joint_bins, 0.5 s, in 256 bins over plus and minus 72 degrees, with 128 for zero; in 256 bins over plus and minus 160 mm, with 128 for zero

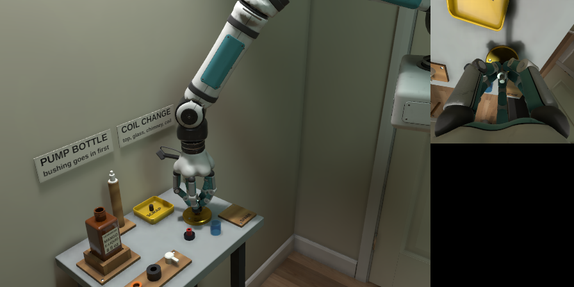R joints -22 65 83 1 33 165, 604 223 56, 0 0 -100, -80 -60 0, 19, tips 0 -17 147, 16 -6 147, 11 14 147, -10 15 147, -17 -4 148. Torso joints 845. Camera 169 1004 641, 39 -82 -43, -91 -42 -3

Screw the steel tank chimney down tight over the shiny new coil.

128 128 129 128 127 119 52 128 122 128 133 126 128 131 133 128 124 133 128 123 126 127 128
